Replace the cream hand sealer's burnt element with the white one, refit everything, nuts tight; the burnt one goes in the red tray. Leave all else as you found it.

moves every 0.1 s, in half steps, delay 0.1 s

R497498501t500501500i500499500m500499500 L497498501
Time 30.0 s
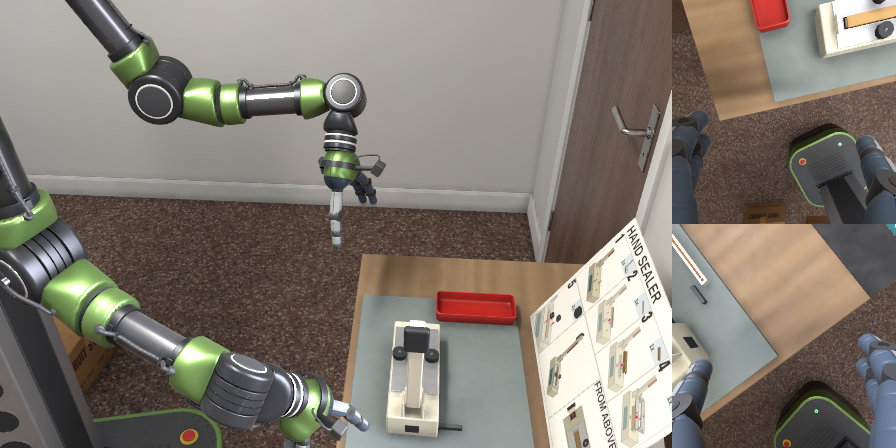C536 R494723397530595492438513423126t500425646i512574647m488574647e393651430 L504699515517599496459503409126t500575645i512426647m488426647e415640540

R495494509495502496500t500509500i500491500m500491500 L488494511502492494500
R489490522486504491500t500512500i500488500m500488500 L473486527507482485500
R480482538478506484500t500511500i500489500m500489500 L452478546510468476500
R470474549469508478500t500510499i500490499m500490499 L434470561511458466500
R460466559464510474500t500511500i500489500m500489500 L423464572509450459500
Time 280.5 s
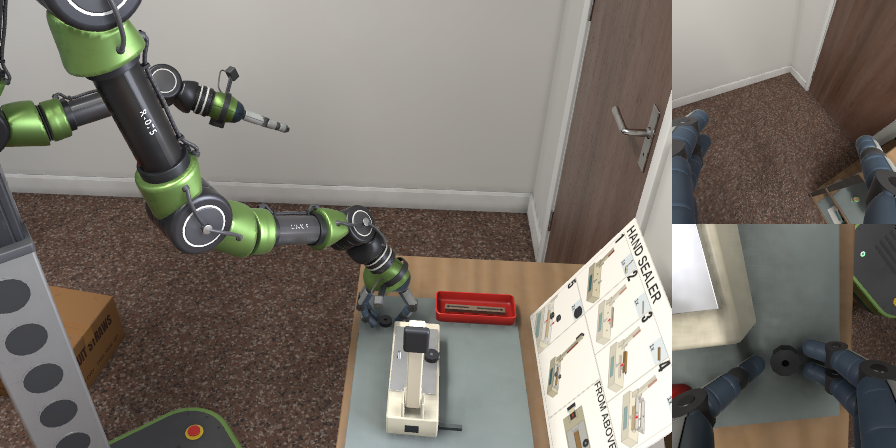C536 R519749497500600500401500516034t500474645i512525646m488525646e442650454 L452681586551557564578500437126t500575645i512426647m488426647e336643517

Rt500508500i500492500m500492500
Rt500501500i500499500m500499500
Rt500505499i500496499m500496499
Rt500504500i500495500m500495500
Ri500496500m500496500
Rt500503501i500496501m500497501
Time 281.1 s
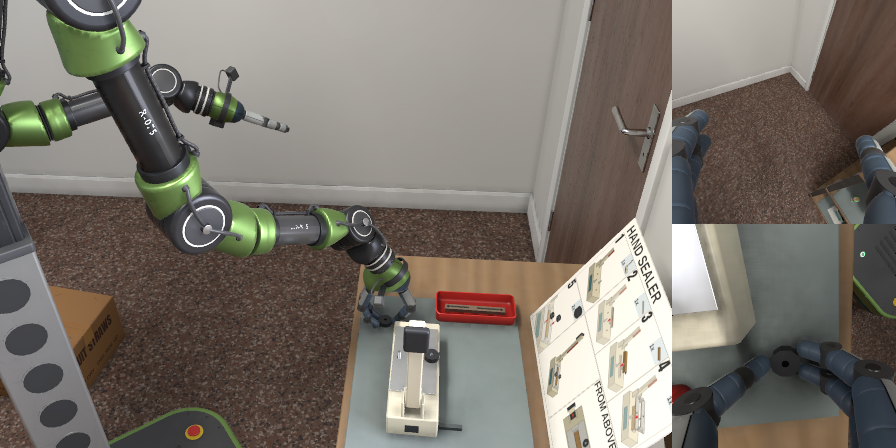C536 R519749497500600500401500516021t500481645i512518646m488519646e442650454 L452681586551557564578500437126t500575645i512426647m488426647e336643517

Rt500499500i500500501m500500501
Rt500504498i500497499m500497499
Rt500508496i500494497m500493497
Rt500510496i500492497m500492497
hold
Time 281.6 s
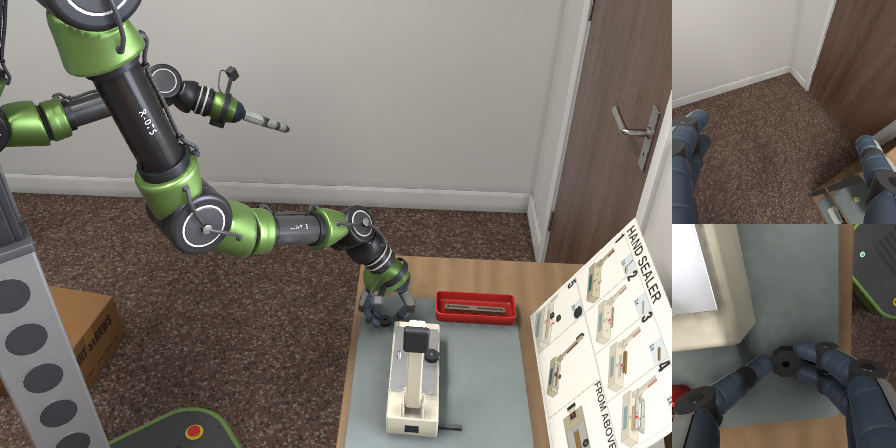C536 R519749497500600500401500516017t500483644i512517646m488517646e442650454 L452681586551557564578500437126t500575645i512426647m488426647e336644517

Rm500493498
Rt500508498
hold
hold
R498472499
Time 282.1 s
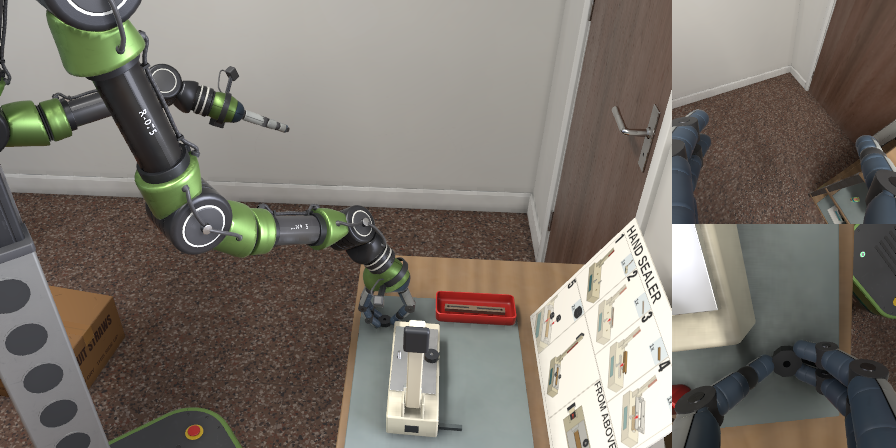C536 R519749497500600500401500516016t500483644i512517646m488516646e442650454 L452681586551557564578500437126t500575645i512426647m488426647e336643517

R498444499
R499412497
R501398490
R503406459500492500500
R508426423500486500500
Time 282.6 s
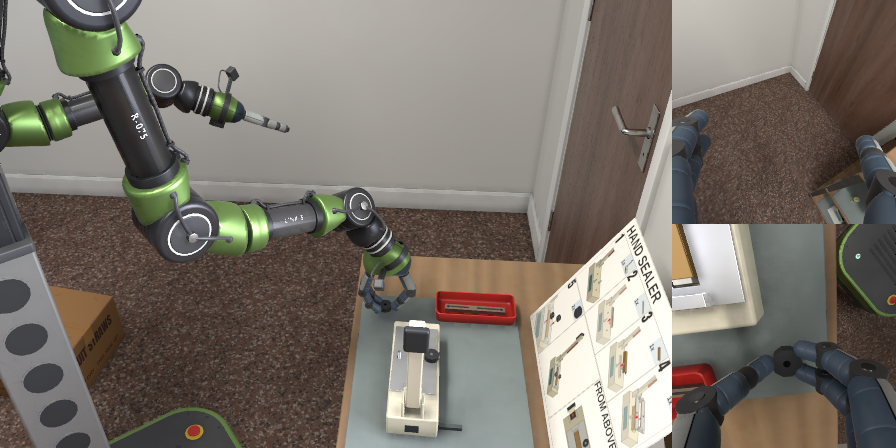C536 R519735495500600500401500515016t500483644i512517646m488516646e436651449 L452681586551557564578500437126t500575645i512426647m488426647e336643517

R512454390500478500500
R516476371500476500500
R518490365500474500500
R517498369499476497500
R513504393499480497500
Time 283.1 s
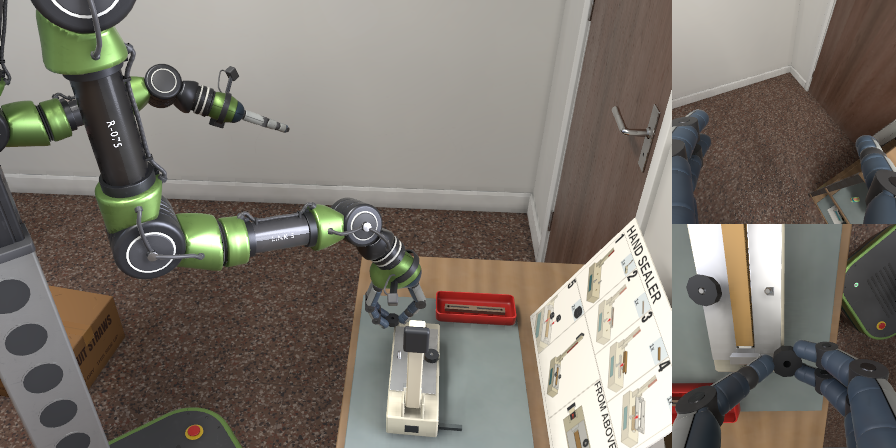C536 R522729475499600501400499501016t500483644i512517646m488515646e428651444 L452681586551557564578500437126t500575645i512426647m488426647e336644517

R510508423499486497500t500507498m500496499
R504508455t500504499i500495498m500498499
hold
hold
hold
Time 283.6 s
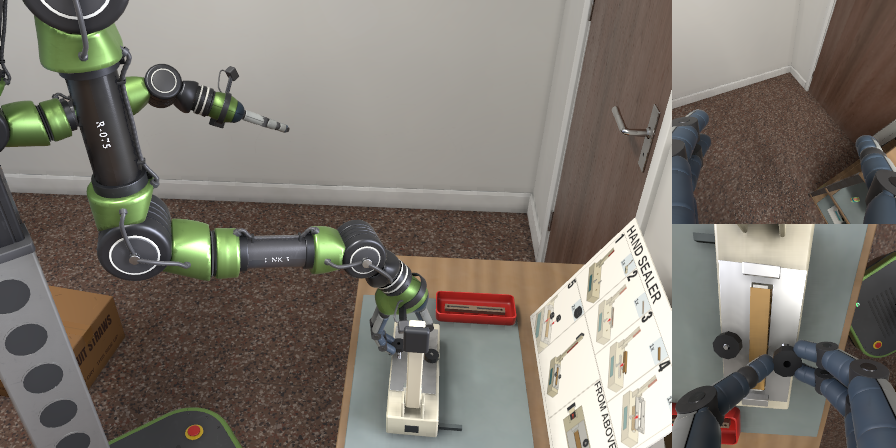C536 R523730462500600501400500493016t500483645i512517646m488515646e425651443 L452681586551557564578500437126t500575645i512426647m488426647e336644517

hold
Rt500506498i500494498m500497499
R501504498498500499500
R503508499
R503512499
R500514500
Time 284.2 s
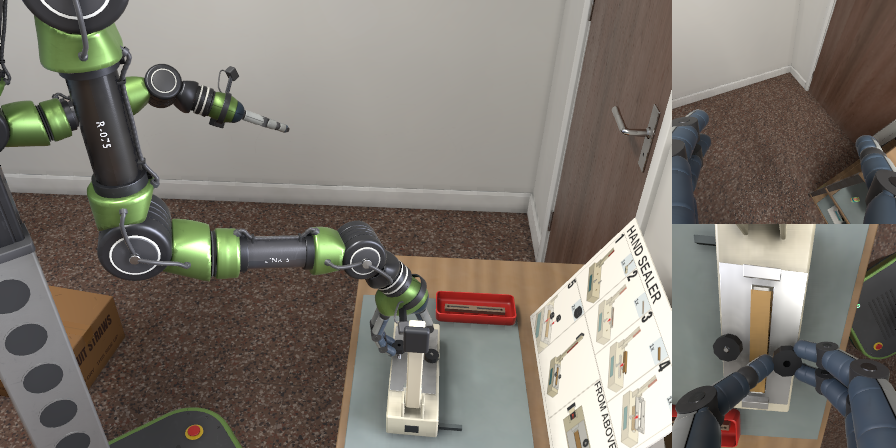C536 R524731462500600500400500493017t500483645i512517646m488516646e425651443 L452681586551557564578500437126t500575645i512426647m488426647e336644517

R498514499
R498498499t500507498i500493499m500494499
Ri500493498m500493498
hold
hold
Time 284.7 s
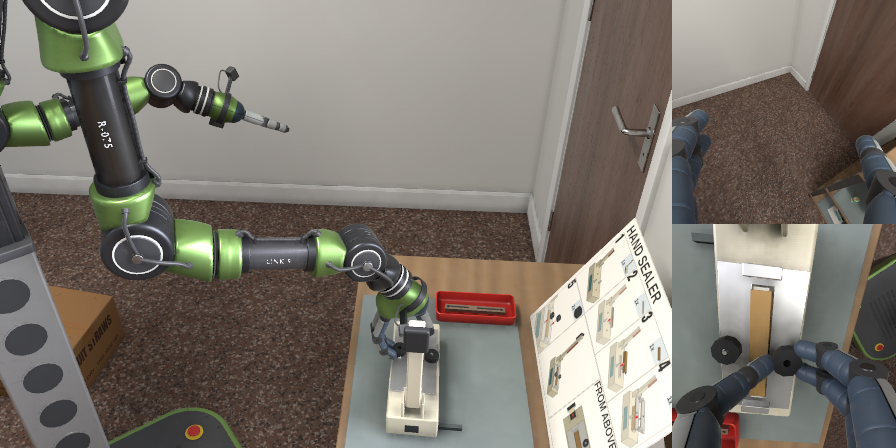C536 R524732462500600500400500493017t500483645i512517647m488516646e425651443 L452681586551557564578500437126t500575645i512426647m488426647e336644517

hold
hold
hold
R497500501
Rt500508497i500492498
hold
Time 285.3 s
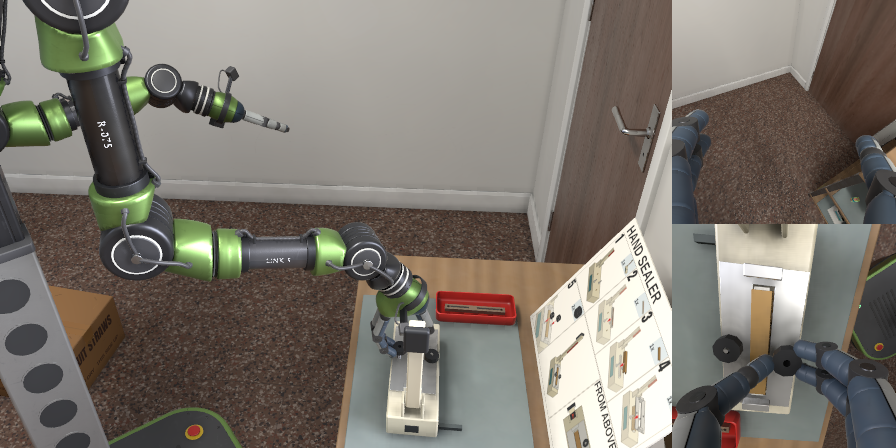C536 R524732462500600500400500493016t500483645i512517647m488516646e425651443 L452681586551557564578500437126t500575645i512426647m488426647e336644517

R499500502
R500500500t500509497i500492497
R503500499
hold
R501500496
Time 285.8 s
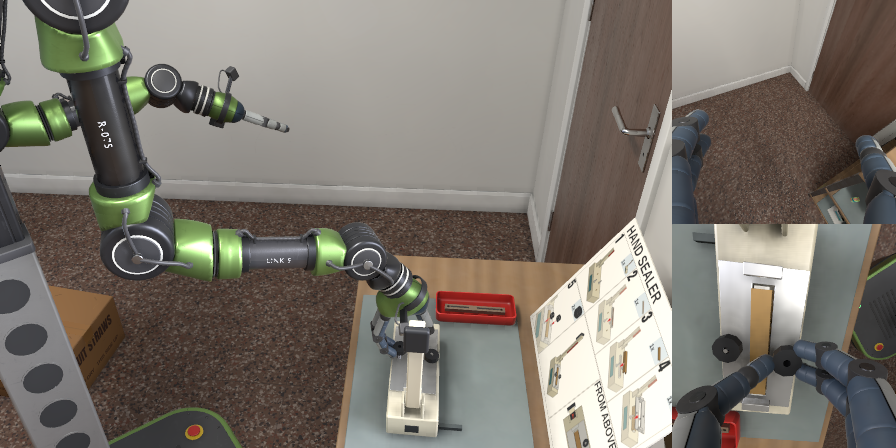C536 R524732462500600500400500493016t500483645i512517647m488516646e426651443 L452681586551557564578500437126t500575645i512426647m488426647e336644517

hold
R497500497
hold
hold
R498500499
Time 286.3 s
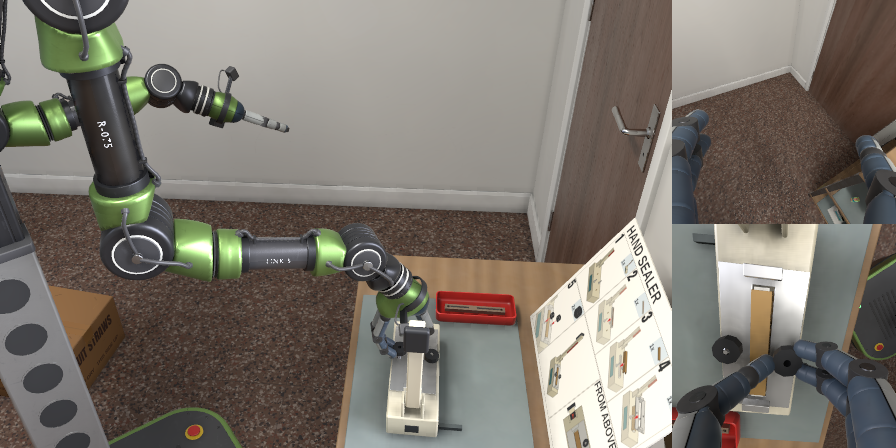C536 R524732462500600500400500493016t500484645i512517647m488517646e425651443 L452681586551557564578500437126t500575645i512426647m488426647e336644517

hold
hold
R500502500
R500506500
R500510500
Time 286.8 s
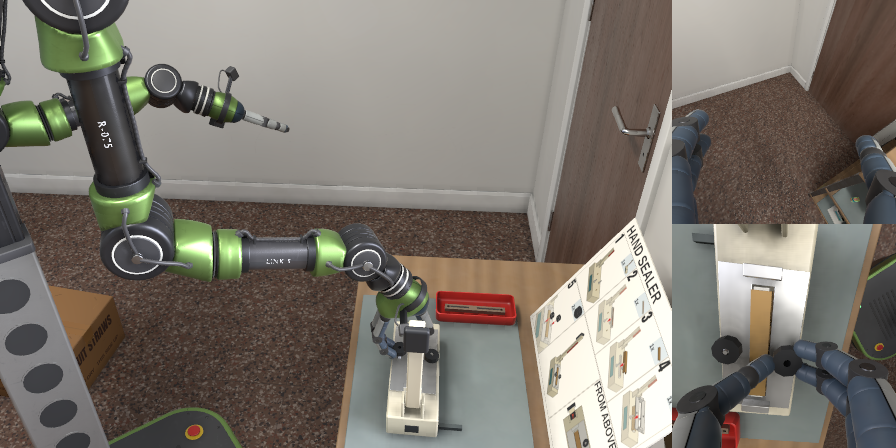C536 R524733462500600500400500493016t500484645i512517647m488517646e426651443 L452681586551557564578500437126t500575645i512426647m488426647e336644517

R498512499
R498510499
hold
hold
hold
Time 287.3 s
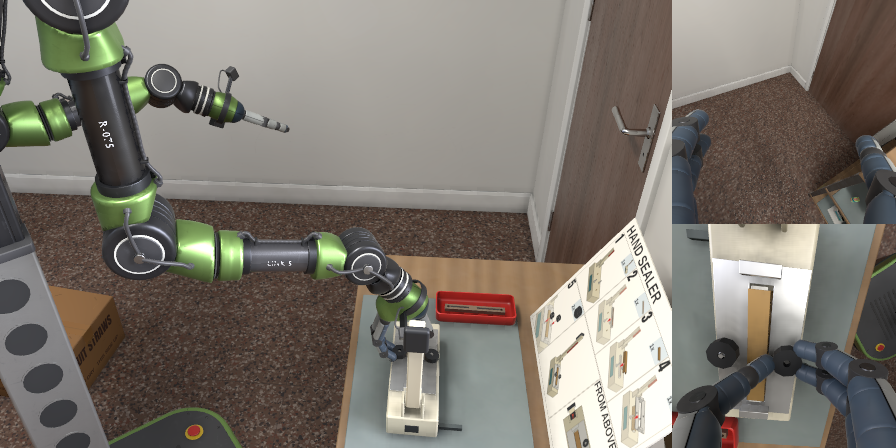C536 R524734462500600500400500493016t500483645i512517647m488516646e426651443 L452681586551557564578500437126t500575645i512426647m488426647e336644517

R498498499500502500500m500492497
R496498499500512500500t500509496i500491497
R496498499500538500500
R496498499502568501500
R496498499500594500500
R496498499500618500500
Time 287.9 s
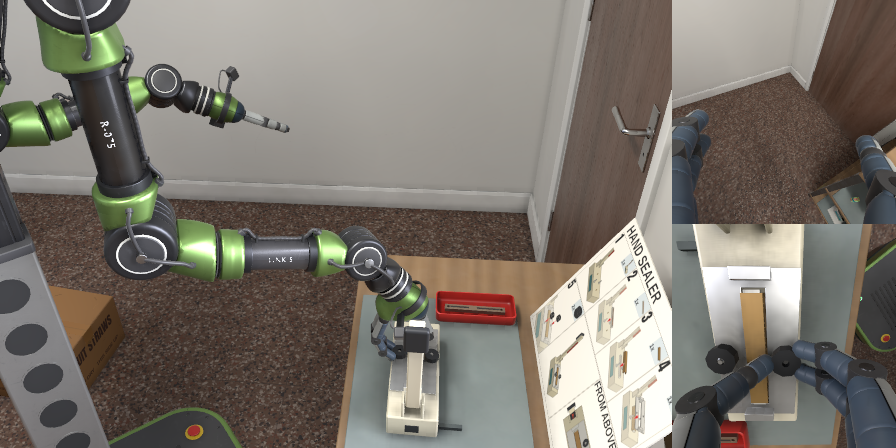C536 R523734462499600500401499515016t500482645i512516646m488515645e428651443 L452681586551557564578500437126t500575645i512426647m488426647e336644517

R499498497498638499500t500511496i500494498m500494498
R499498497499654497500
R499498497499660497500
R496498499498662499500
R496496499497664501500
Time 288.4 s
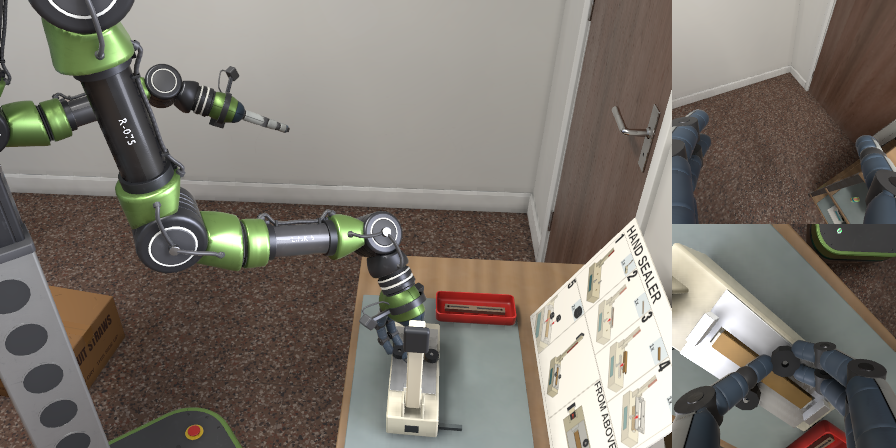C536 R523734462500600501454499589016t500482645i512515646m488515645e441650448 L452681586551557564578500437126t500575645i512426647m488426647e336644517

R496496499497664501500
R496496499497656503500
R496496501499614504500
R497496501499566504500
hold
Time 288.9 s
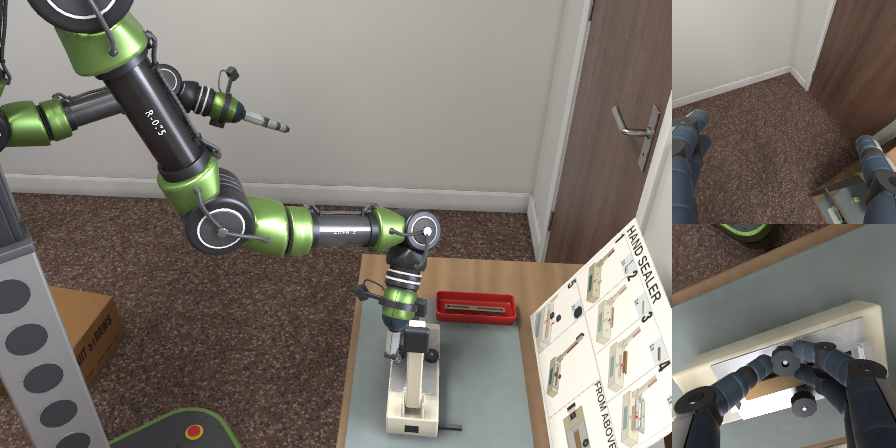C536 R523734462501600500548500588016t500482645i512516646m488515646e455647452 L452681586551557564578500437126t500575645i512426647m488426647e336644517

hold
hold
hold
R497496501500498500500t500508497i500495498m500495498
R497496501500486500500t500503499i500498499m500498499
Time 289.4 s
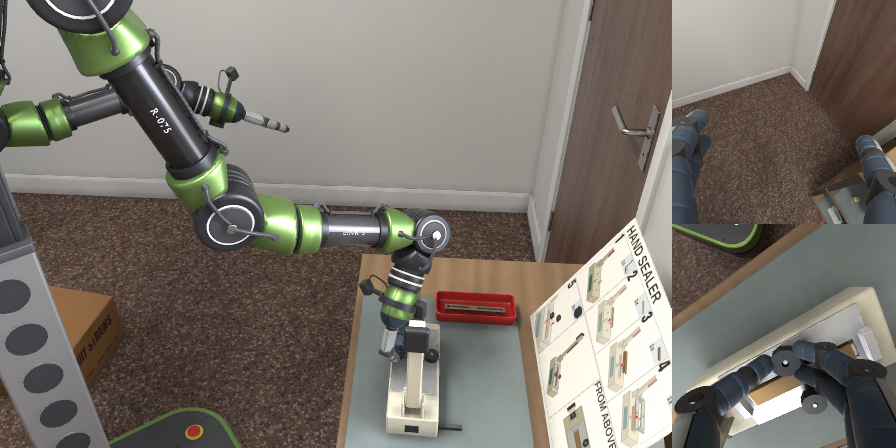C536 R523734462500600500554500584016t500482645i512516646m488515646e456646453 L452681586551557564578500437126t500575645i512426647m488426647e336643517

R497496501501444498500t500499500i500501500m500501500
R500496500501400498500t500498500i500502500m500502500
R500496500500364500500t500498500i500503500m500503500
R498496499498348499500i500502500
R498496499498340499500
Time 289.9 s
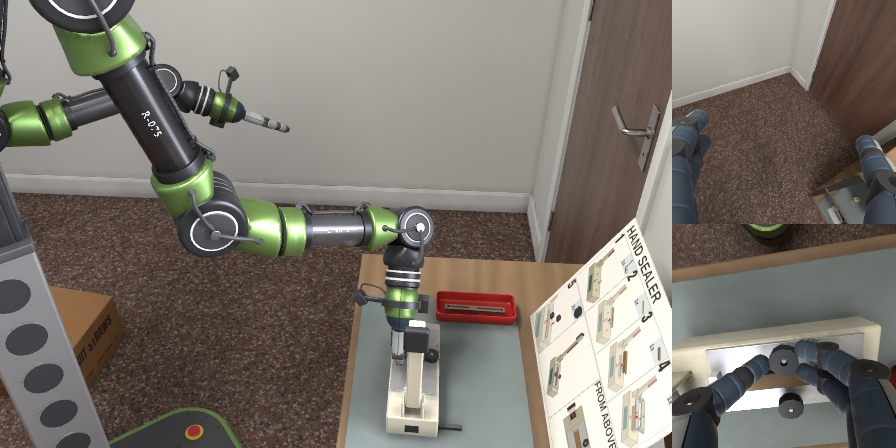C536 R523734462500600501495499600023t500478645i512519646m488518646e447649451 L452681586551557564578500437126t500575645i512426647m488426647e336643517

R498496499498338499500
R499496497499338497500
R499496497499340497500t500501499
R499496497499354496500
R500496500501370496500
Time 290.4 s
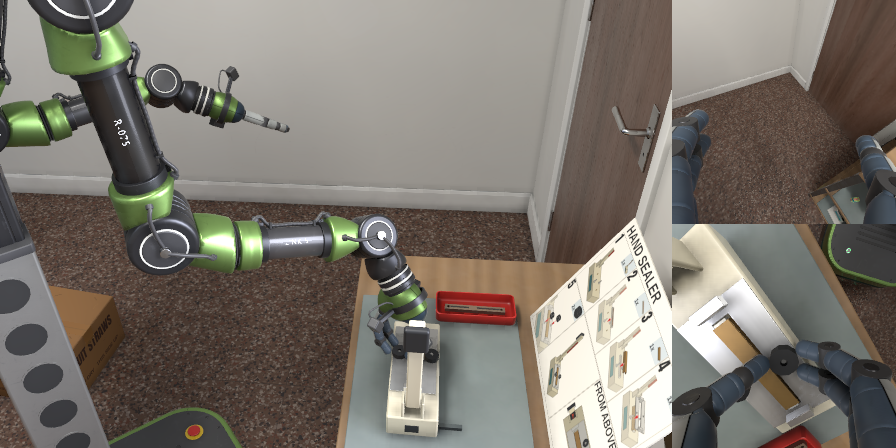C536 R523734462497600500414498552023t500479645i512519646m488519646e433651445 L452681586551557564578500437126t500575645i512426647m488426647e336644517

R500496500502390494500
R503496499502424494500
R501498498502456494500t500502500
R501498498
Ri500501500
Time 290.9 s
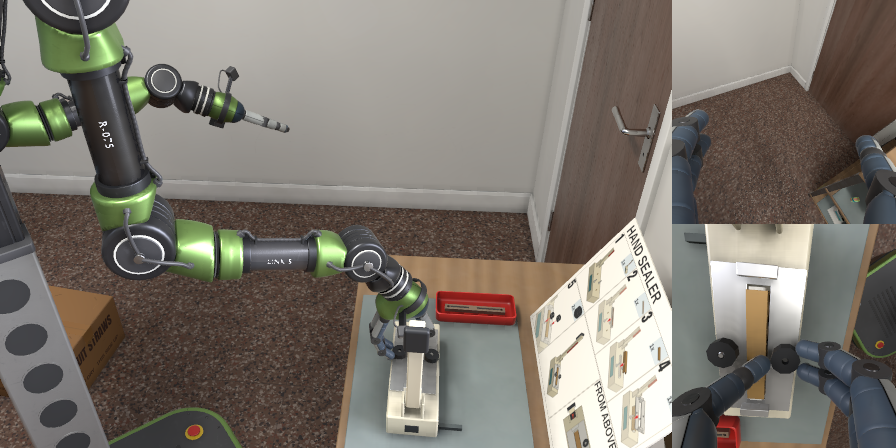C536 R523733462500600500400500494022t500480644i512519646m488519646e426651443 L452681586551557564578500437126t500575645i512426647m488426647e336644517

R498500499500498500500i500501500
hold
Rt500502501i500496500m500498501
R498498499500502500500m500497501
R498498499500504500500t500498501i500499500m500500501
R498498499500510500500t500502499i500498499m500499499
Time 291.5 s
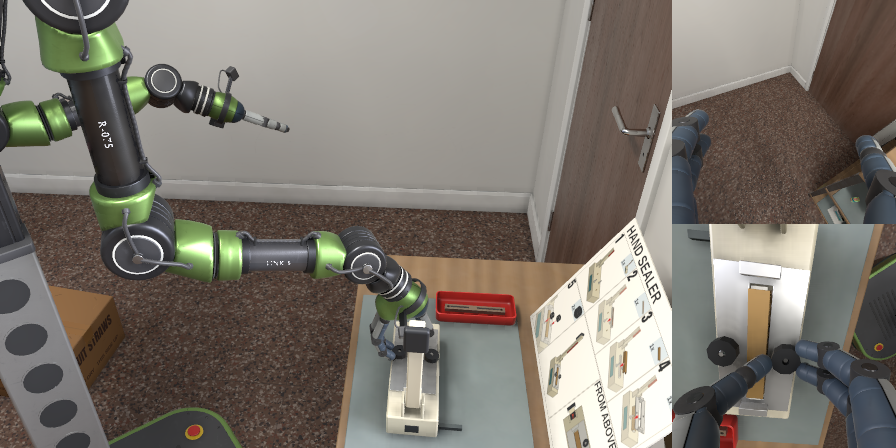C536 R523733462500600500400500493020t500481645i512519647m488517647e426651443 L452681586551557564578500437126t500575645i512426647m488426647e336644517

R498500499500518500500t500507497i500494498m500496498
R498500499500546500500t500511496i500492497m500493497
R498500499500574500500
R499498497500602500500t500508498m500495499
R499498497500624500500i500494498m500496499
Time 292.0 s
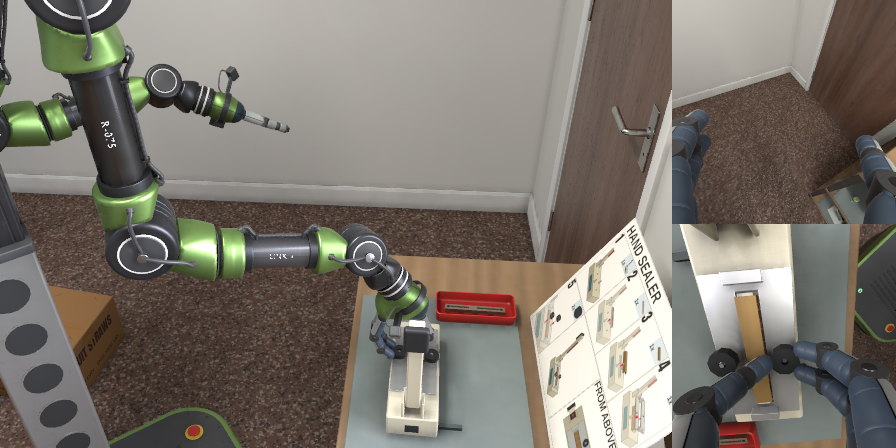C536 R523734462499600500402499519018t500481645i512517646m488515645e427651443 L452681586551557564578500437126t500575645i512426647m488426647e336644517

R499498497498642499500t500509497m500496499
R499498497498654499500t500511496i500493498m500495498
R499498497498660499500
R496498499498660499500
R496498499497660501500
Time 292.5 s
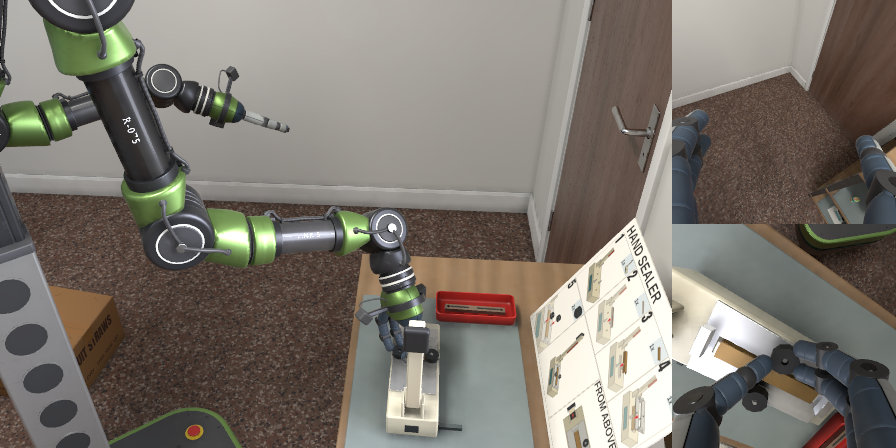C536 R523734462501600502470499595018t500482644i512517646m488515645e441650449 L452681586551557564578500437126t500575645i512426647m488426647e336644517

R496498499497660501500
R496496499497646503500
R496496499499604504500
hold
hold
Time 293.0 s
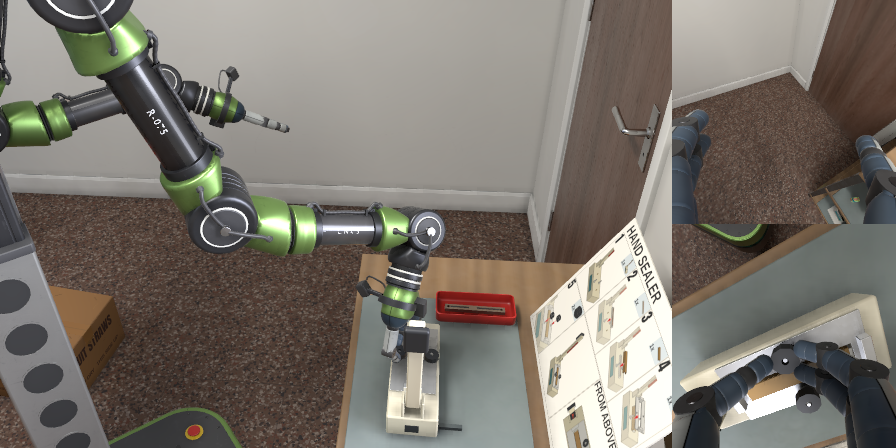C536 R523734462501600500552500586018t500482644i512517646m488516646e455647452 L452681586551557564578500437126t500575645i512426647m488426647e336644517

Rt500507498i500494498m500496499
R497498501t500506498
hold
Rt500504499i500496499m500497499
R497498501500496500500t500501500i500499500m500499500
R497498501500478500500t500499500i500501500m500501500
R497498501500436500500t500498500i500502500m500502500
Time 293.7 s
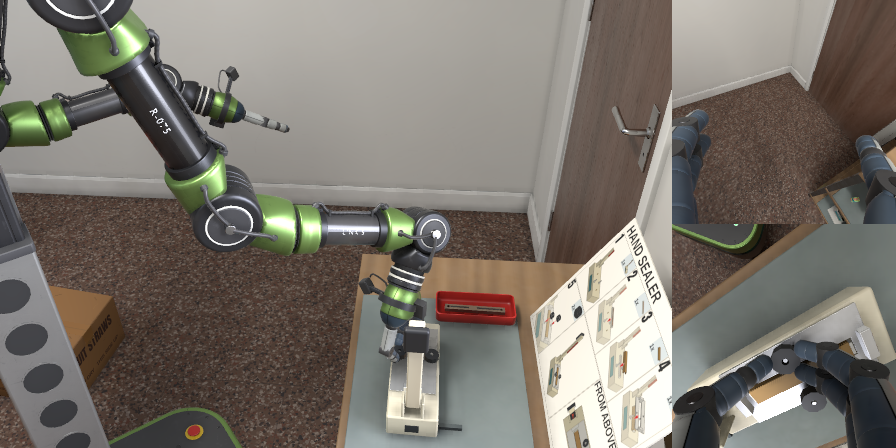C536 R523734462500600500553500584019t500481645i512518647m488516646e455647452 L452681586551557564578500437126t500575645i512426647m488426647e336643517

R500500500500392500500
R500498500500360500500
R499498497498346499500
R498498499499340497500t500501499
R498498499499338497500
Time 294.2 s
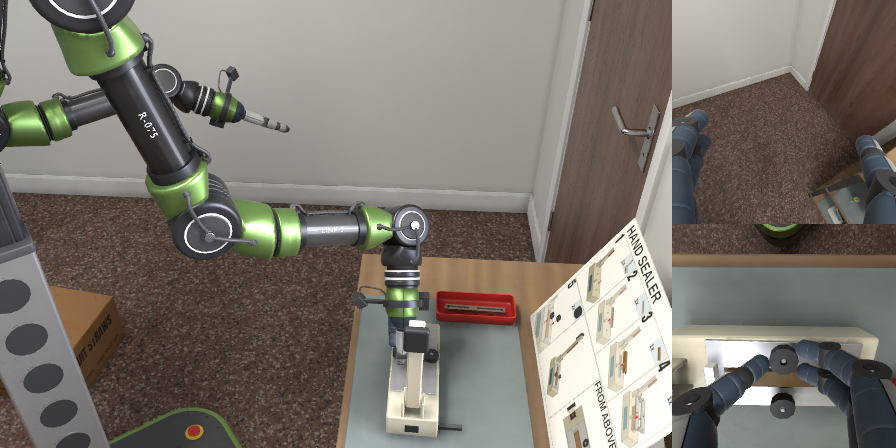C536 R523734462499600501480499598023t500478645i512520646m488518646e442650449 L452681586551557564578500437126t500575645i512426647m488426647e336643517

R498498499499338497500
R501496498499342496500t500501500
R501496498499358496500
R500496500502374494500t500502500
R500498500502396494500
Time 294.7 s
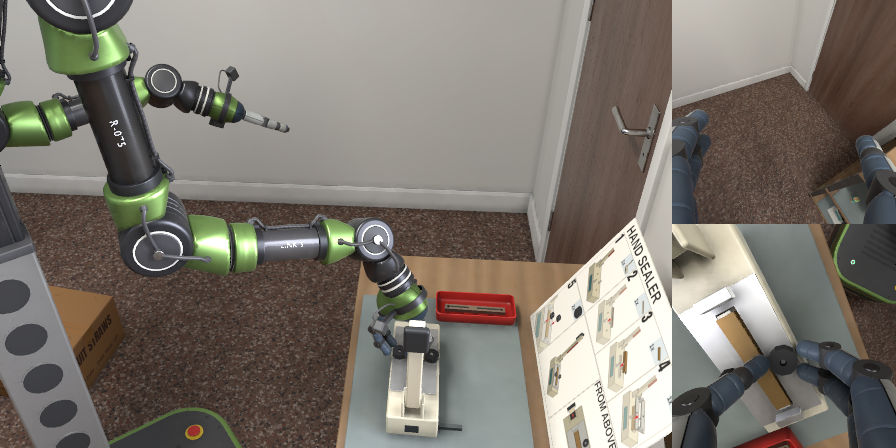C536 R523734462498600500405498532023t500479645i512520647m488518646e428651444 L452681586551557564578500437126t500575645i512426647m488426647e336644517

R501498498501430496500
R503498499501462496500t500502499
R501498498
R500498500501494498500t500502499
R498498499
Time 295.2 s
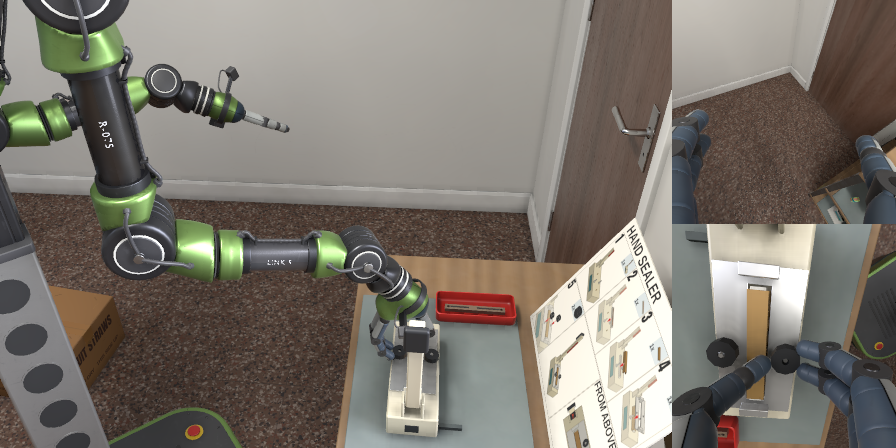C536 R524734462500600500400500493022t500480644i512520647m488519646e426651443 L452681586551557564578500437126t500575645i512426647m488426647e336644517

Rt500501500
hold
Rt500498501i500499500m500501500
R498500499500502500500t500502500i500496499m500498500
R498500499500506500500t500505499i500494498m500495499
R498500499500512500500t500506498i500494498m500494498
R498498499500524500500t500506498i500494498m500494498
